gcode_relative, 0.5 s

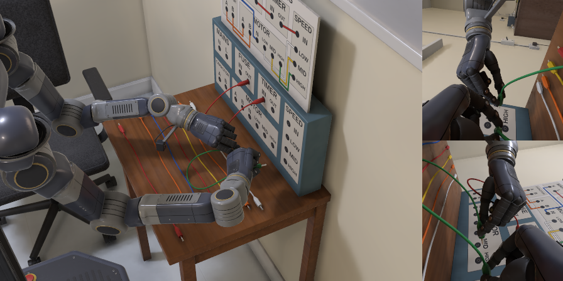R 606 -203 101, 75 25 -61, 5 90 43, 1, tips 16 36 125, 16 58 126, 7 45 63, -10 43 56, -22 41 51. L 594 -123 98, 75 -30 -59, 2 90 -44, 0, tips 9 -39 123, 23 -56 125, 6 -45 63, -10 -43 55, -22 -42 50. Base. Camera 137 -1064 1120, 27 67 -69, 91 -41 -3

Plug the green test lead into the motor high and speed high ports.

T1 G91 G1 X46.7 Y8.3 Z-24.0 A0.5 B-1.0 C2.9 S0.3
T1 M100 (index) 0.3 -1.2 -0.7
T2 G91 G1 X56.7 Y-6.8 Z-21.5
T2 M100 (thumb) -1.4 0.2 0.0
T2 M100 (index) 0.1 1.7 0.3
